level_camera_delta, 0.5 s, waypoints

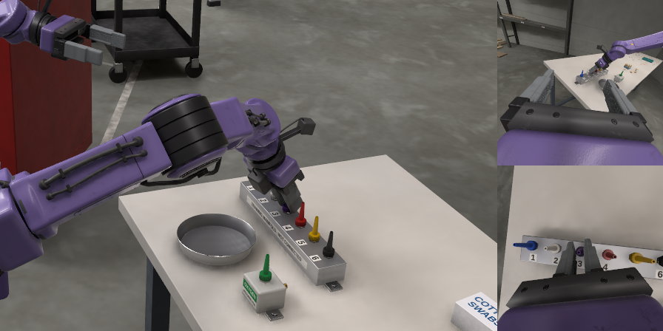R 137 759 1311, 40 85 34, 66 -1 -76, 19. L -229 577 1538, 95 10 -29, -29 0 -96, 94. Camera 819, 4 47 88, 100 -8 0

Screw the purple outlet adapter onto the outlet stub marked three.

R501500497500590500481 L500500500
